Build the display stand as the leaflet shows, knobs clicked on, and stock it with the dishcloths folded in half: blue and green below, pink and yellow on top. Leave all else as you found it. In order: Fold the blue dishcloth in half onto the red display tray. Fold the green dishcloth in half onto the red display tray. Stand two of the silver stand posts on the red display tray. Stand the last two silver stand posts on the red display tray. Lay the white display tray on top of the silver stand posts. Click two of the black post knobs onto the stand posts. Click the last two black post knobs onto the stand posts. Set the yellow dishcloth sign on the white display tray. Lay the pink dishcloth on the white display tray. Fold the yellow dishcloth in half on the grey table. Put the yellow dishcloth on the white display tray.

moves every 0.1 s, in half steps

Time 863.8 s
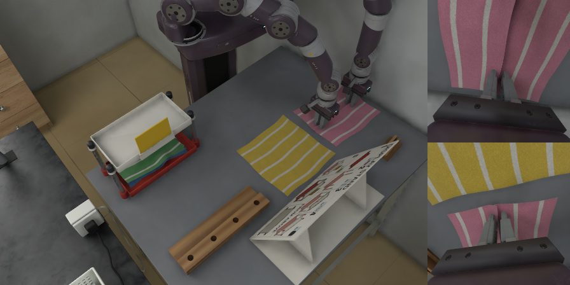C553 R574781480500600500437500578014e533667490 L609779506500600500437500578014e600653513

R497502499500500500497 L497502502500500500497
hold
hold
hold
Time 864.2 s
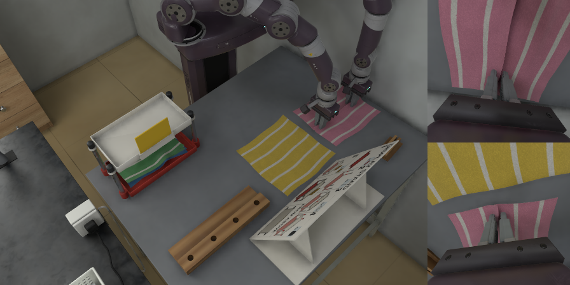C553 R574781480500600500437500578011e533667490 L609779506500600500437500578012e600653514

R497502499500500500494 L497502502500502500494
R497502499500500500494 L497502502500502500494
L495502503
hold
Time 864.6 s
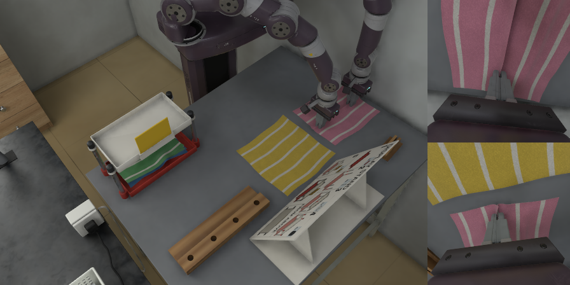C553 R574781480500600500437500578002e533667490 L609779506500600499438501578004e599653514

hold
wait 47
R496478501 L495478503
R496452501 L495452503
R497436502 L498436501500500500495
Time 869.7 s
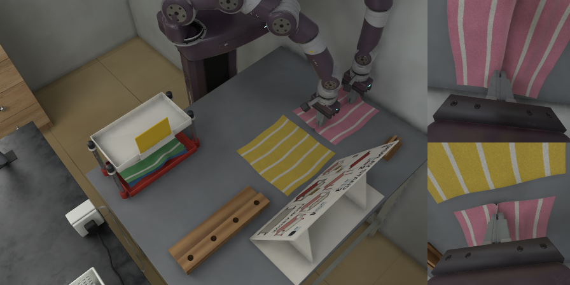C553 R575776480500600500437500578002e533662490 L609774506500600499438501578003e599648514

R494436502 L496436501
R496436501 L496436501
R497436499 L498436501
R498434501 L500434500
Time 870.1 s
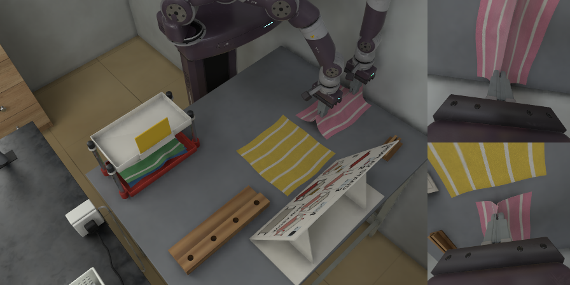C553 R574763480500600500437500578002e532649490 L608761506500600499438501578002e597635516

R497434502 L500434500
R496434501 L499432498
R496432501 L497432499
R493430500 L496430501
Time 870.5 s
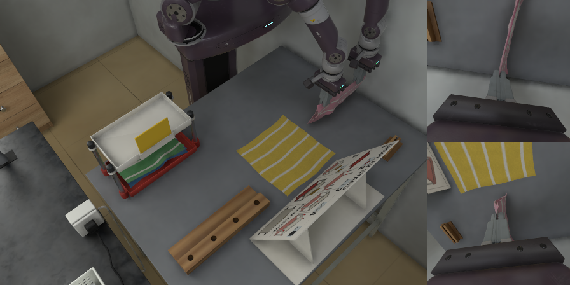C553 R574749480500600500437500578002e530637491 L608747506500600499438501578002e593623518

R490432502 L492430503500498500500
R483430504500498500500 L483430504
R477430506 L477428506
R471428508 L470426509
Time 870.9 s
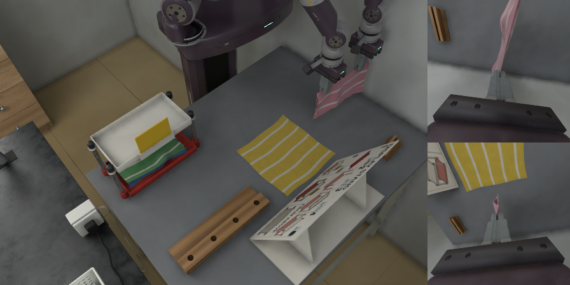C553 R572734481501600500437501578002e524624492 L606732507501600499437501578002e586610523

R465428509 L466426511503498501500
R461426510501498502500 L460426513
R456426511 L456424514
R454426510 L451424514
